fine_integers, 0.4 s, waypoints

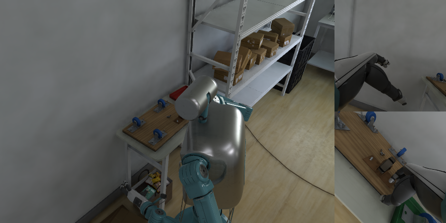R 212 -589 45, 0 0 -100, 96 -29 0, 29, tips 15 17 124, 16 79 125, 6 44 75. L 362 183 162, 33 -82 -47, -91 -13 -40, 96, tips 15 12 123, 21 -106 124, 4 -106 125. Base. Camera 12 957 1316, 19 -76 -63, -97 -24 0
21186,-58940,4520,25229,18673,58,2914,1518,1744,12395,1555,7926,12509,576,4391,7472,36175,18336,16191,16294,-17811,13607,9600,1514,1193,12311,2122,-10563,12425,406,-10616,12530,0,0,0

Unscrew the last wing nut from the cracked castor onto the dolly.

22404,-62118,4522,25241,18726,35,2785,1529,1703,12396,1530,7634,12485,640,4362,7475,36152,18305,16207,16293,-17812,13610,9600,1513,1192,12311,2123,-10561,12426,407,-10614,12531,-5,1,-3
